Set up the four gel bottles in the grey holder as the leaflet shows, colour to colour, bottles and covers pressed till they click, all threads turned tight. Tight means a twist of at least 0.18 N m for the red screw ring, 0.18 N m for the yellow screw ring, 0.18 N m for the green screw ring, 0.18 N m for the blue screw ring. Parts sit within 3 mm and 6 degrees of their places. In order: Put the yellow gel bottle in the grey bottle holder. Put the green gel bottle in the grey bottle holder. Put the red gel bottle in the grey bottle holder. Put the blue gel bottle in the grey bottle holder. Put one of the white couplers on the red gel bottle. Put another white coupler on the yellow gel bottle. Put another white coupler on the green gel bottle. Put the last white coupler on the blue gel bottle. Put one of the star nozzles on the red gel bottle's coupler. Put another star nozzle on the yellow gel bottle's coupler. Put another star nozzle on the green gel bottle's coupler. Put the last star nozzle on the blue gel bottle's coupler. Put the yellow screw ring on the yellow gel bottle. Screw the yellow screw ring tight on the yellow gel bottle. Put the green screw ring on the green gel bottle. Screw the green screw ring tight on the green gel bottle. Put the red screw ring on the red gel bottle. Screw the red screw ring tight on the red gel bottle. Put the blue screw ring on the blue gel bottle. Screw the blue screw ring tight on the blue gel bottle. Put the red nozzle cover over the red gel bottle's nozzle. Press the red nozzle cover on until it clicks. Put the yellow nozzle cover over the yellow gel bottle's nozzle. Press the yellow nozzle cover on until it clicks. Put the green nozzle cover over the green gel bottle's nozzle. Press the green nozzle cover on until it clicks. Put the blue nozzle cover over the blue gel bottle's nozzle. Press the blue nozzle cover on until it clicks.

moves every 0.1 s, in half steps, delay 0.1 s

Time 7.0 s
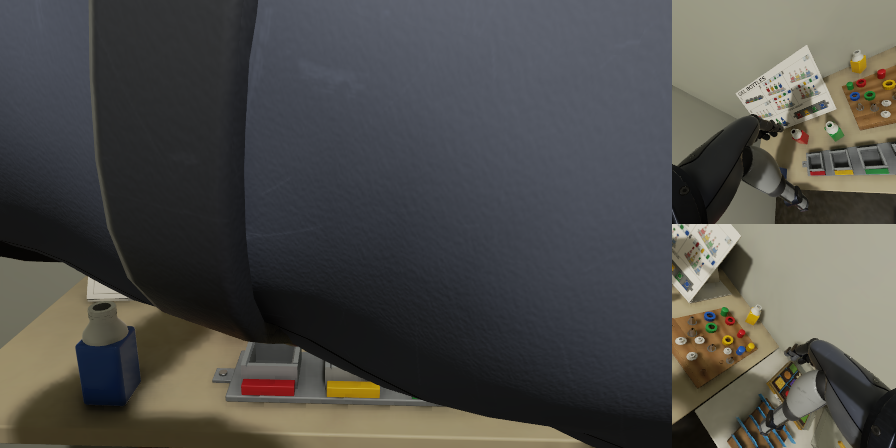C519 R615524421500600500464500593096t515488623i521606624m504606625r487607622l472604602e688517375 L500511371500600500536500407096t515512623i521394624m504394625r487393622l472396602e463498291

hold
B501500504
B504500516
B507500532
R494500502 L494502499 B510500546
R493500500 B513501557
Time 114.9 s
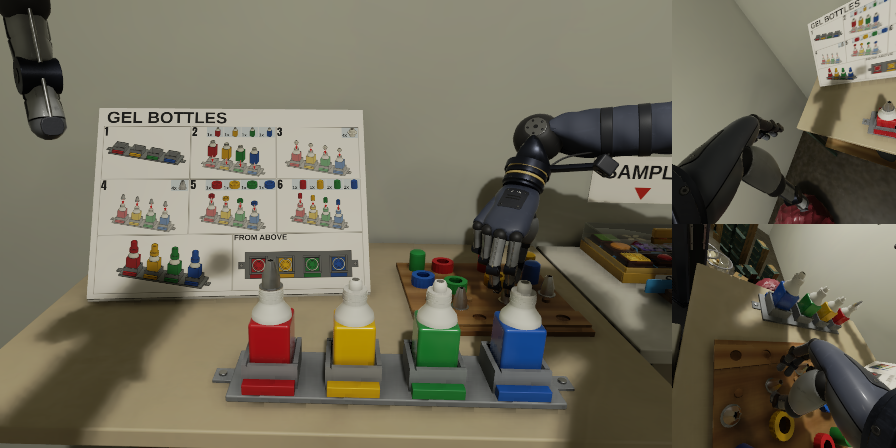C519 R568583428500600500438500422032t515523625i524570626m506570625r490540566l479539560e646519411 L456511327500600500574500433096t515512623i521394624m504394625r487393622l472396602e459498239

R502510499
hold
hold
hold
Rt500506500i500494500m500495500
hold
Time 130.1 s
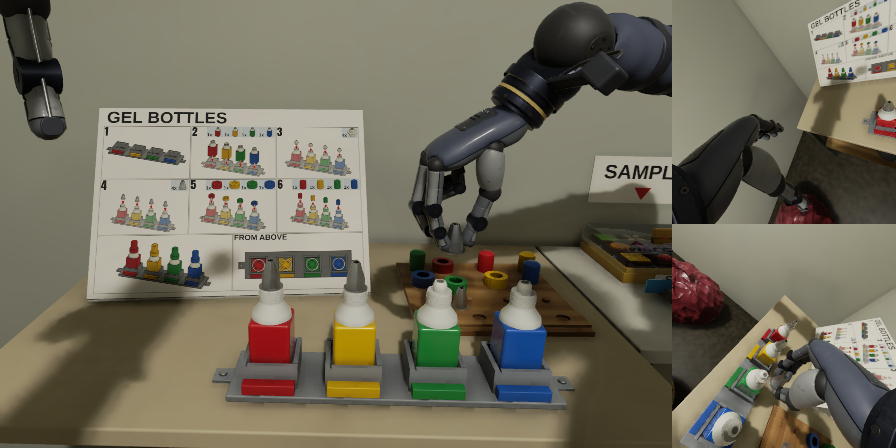C519 R532549382500600500400500498011t515533625i524561626m506559625r490543556l478541551e630510416 L456511327500600500574500433096t515512623i521394624m504394625r487393622l472396602e459498239

R492526491
hold
R500502500
hold
hold
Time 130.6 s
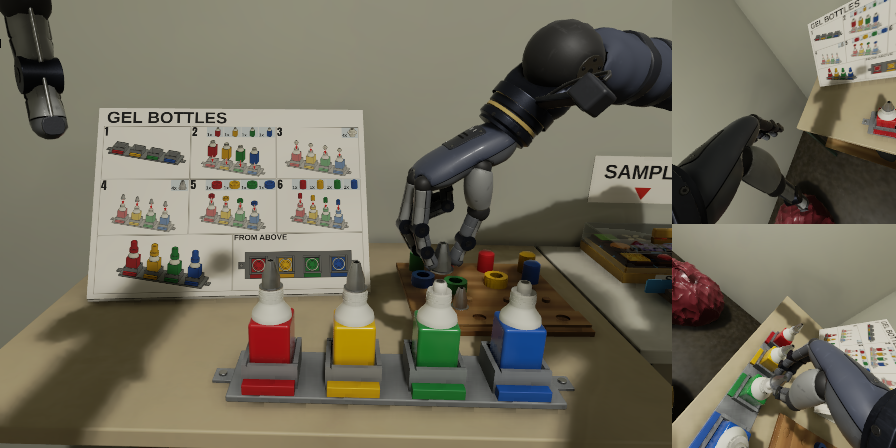C519 R531553381500600500400500498011t515533625i524561626m506559625r490543556l478541551e628511416 L456511327500600500574500433096t515512623i521394624m504394625r487393622l472396602e459498239

hold
Ri498490496m500496498
hold
Rt503514496
hold
hold
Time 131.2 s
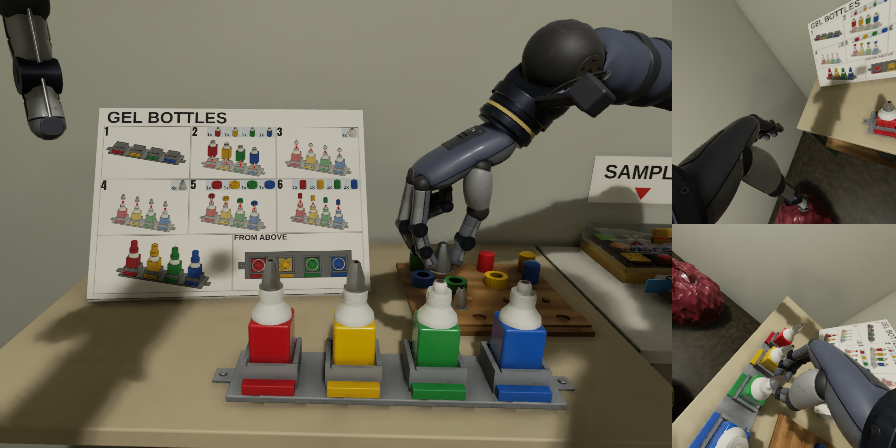C519 R531553381500600500400500498011t515533625i524561626m507558625r490543556l478541551e628511416 L456511327500600500574500433096t515512623i521394624m504394625r487393622l472396602e459498239

R502510499
R502520499
R502522499
R502520499e499500498
R500516500
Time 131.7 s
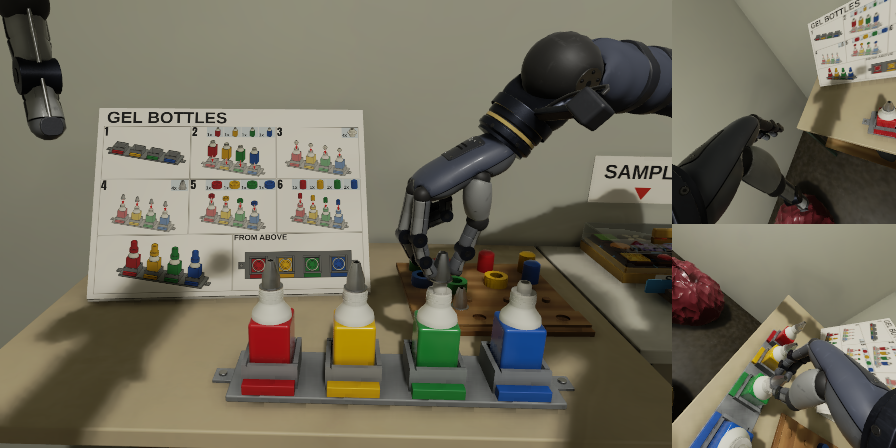C519 R531556381500600500400500498011t515533625i524561626m507558625r490543556l478541551e628512416 L456511327500600500574500433096t515512623i521394624m504394625r487393622l472396602e459498239

R500512500
R500508500t501514496i499490497
hold
hold
hold
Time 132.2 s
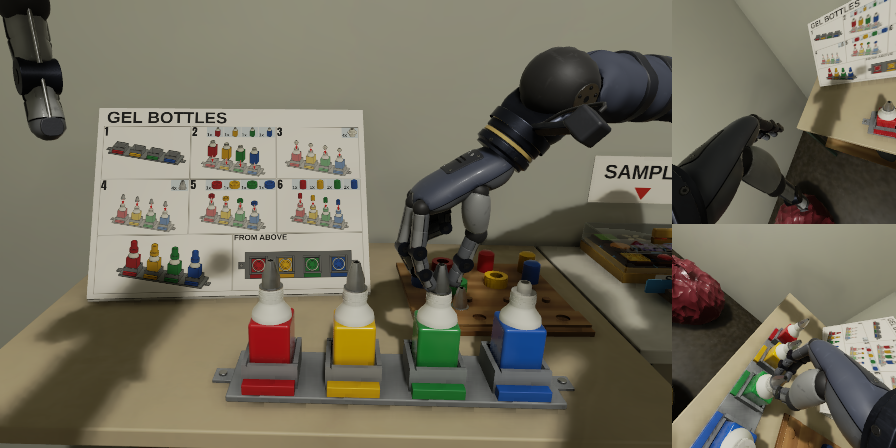C519 R531559381500600500400500498011t515534625i525560626m507559625r490543556l478541551e629513416 L456511327500600500574500433096t515512623i521394624m504394625r487393622l472396602e459498239

Rt502510497i498493498m500497499
Rt501503499i499498499m500499499
Rt500499500i500501500m500501500
Rt500498500i500502500m500502500
Rt500497500i500503500m500503500
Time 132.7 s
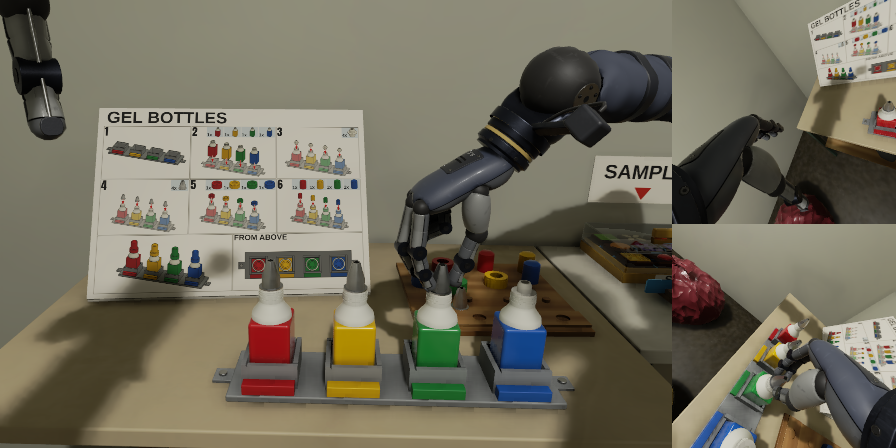C519 R531559381500600500400500498014t514532625i525562626m507560625r490543556l478541551e629513416 L456511327500600500574500433096t515512623i521394624m504394625r487393622l472396602e459498239

Rt500496500i500504500m500504500
Rt500491499i500508499m500509500r500498503l500500503
Rt500493500i499507500r500499503l500499503
Ri499504500r500498506l501498506
Rt501499500r500500504l501499504
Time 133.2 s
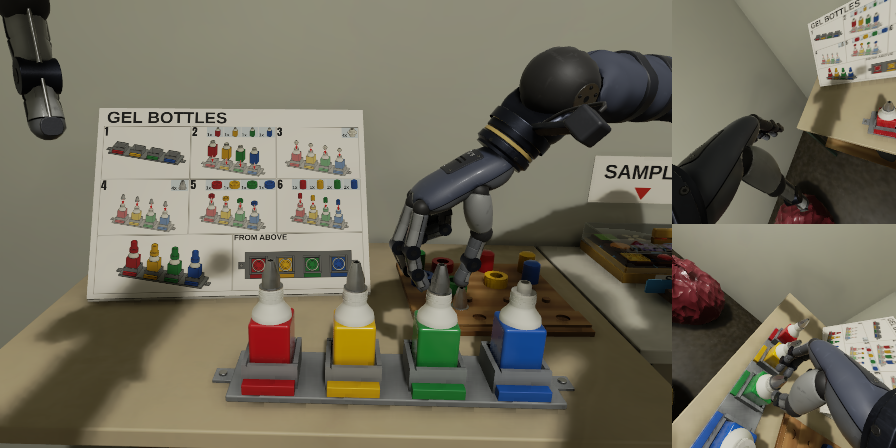C519 R531559381500600500400500498031t514523625i524570626m507569625r490542559l478541554e629513416 L456511327500600500574500433096t515512623i521394624m504394625r487393622l472396602e459498239

Rr500500504l500500503
Rr500500502l500500502
Rr500500502
hold
Rr500500501l501500501
R501496502r500499501
R502478503
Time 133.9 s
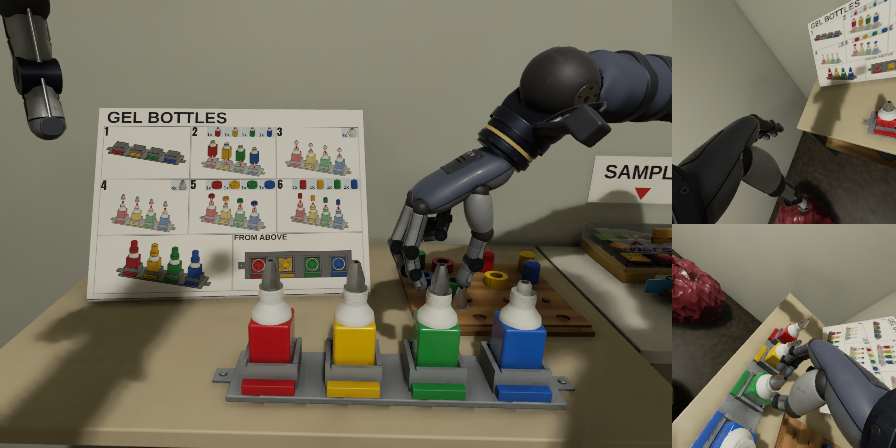C519 R531559381500600500400500498032t515523624i524571626m507570625r490541565l479539559e629513416 L456511327500600500574500433096t515512623i521394624m504394625r487393622l472396602e459498239

R506460513499502498500r500499501
R518466539499508498500
R528484565500516500500
R535506580500520500500
R537522583500520500500
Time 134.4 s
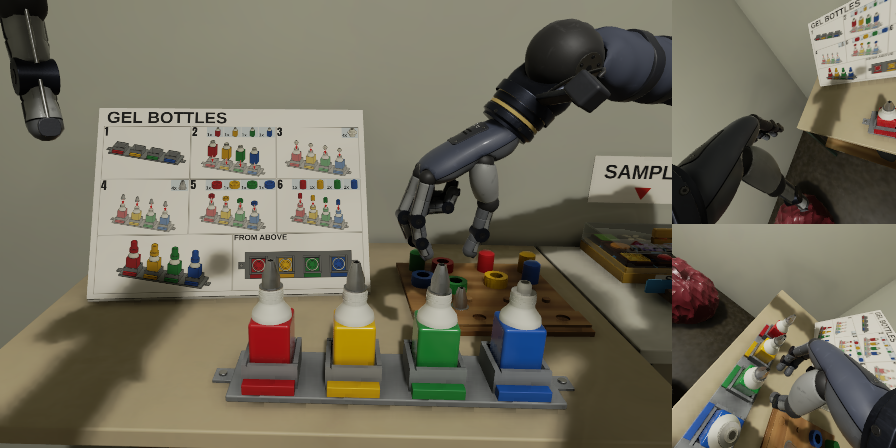C519 R535552391500600500400500506032t515523624i524571626m507570625r490540566l479540559e638511414 L456511327500600500574500433096t515512623i521394624m504394625r487393622l472396602e459498239

R537530583500520500500
R535530584500520500500
R537530583500518500500
R535532580502518499500
R529544567502516499500
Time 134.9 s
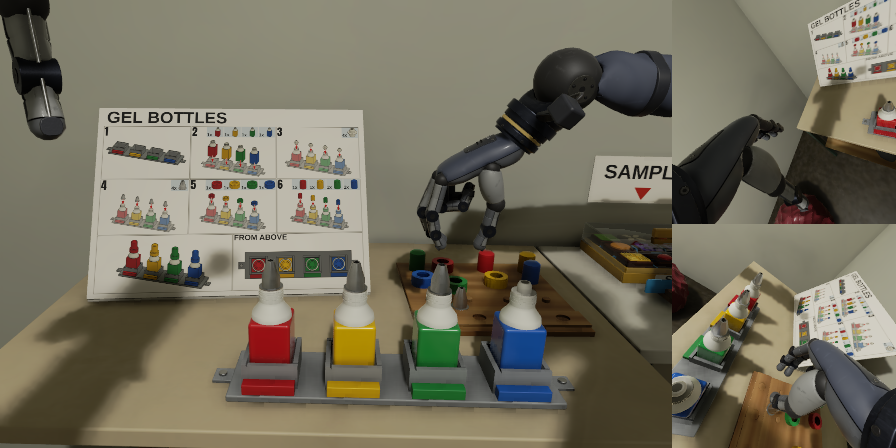C519 R544560412500600499403500522032t515523624i524571626m507570625r490540566l479540559e648512410 L456511327500600500574500433096t515512623i521394624m504394625r487393622l472396602e459498239

R522556550500512500500
R513554527501506502500
R505542511
R501522502502502499500
R500508500
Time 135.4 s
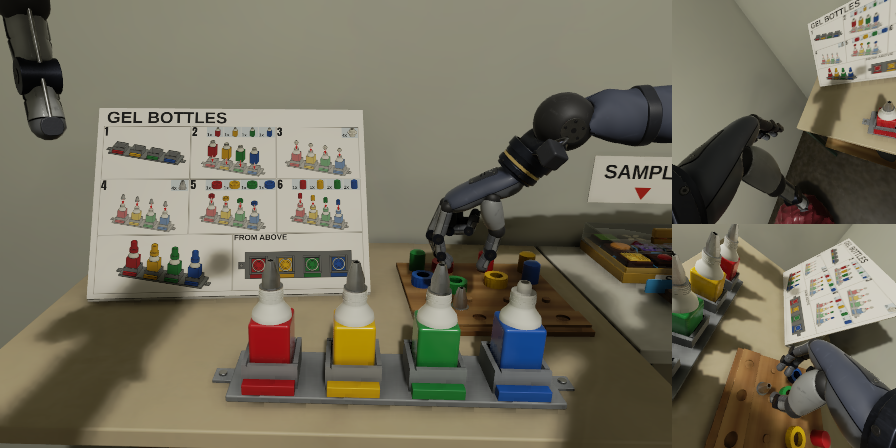C519 R549573424500600500405500531032t515523624i524571626m507570625r490540566l479540559e652515408 L456511327500600500574500433096t515512623i521394624m504394625r487393622l472396602e459498239

R499502498500500500500
hold
hold
R501518497
R500538496
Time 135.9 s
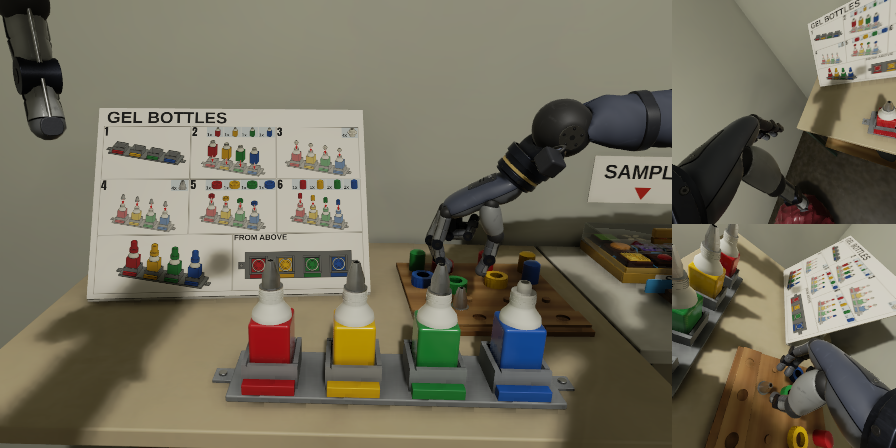C519 R549574424500600500405500532032t515523624i524571626m507570625r490540566l479540559e651515408 L456511327500600500574500433096t515512623i521394624m504394625r487393622l472396602e459498239

R499546498
R500544500
R500532500e495502503
R500520500
R500508500
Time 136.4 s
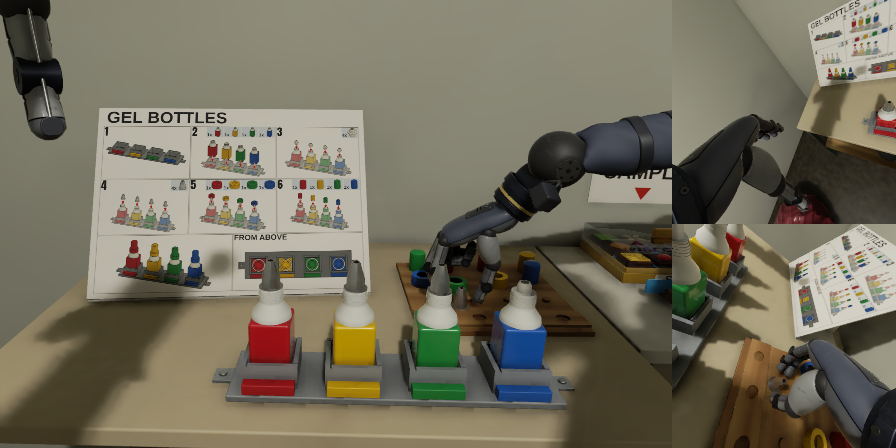C519 R549584423500600500405500532032t515523624i524571626m507570625r490540566l479540559e650517409 L456511327500600500574500433096t515512623i521394624m504394625r487393622l472396602e459498239

hold
hold
hold
Rt500505500i500494500m500496501
hold
Rt500505500i500494500m500495500
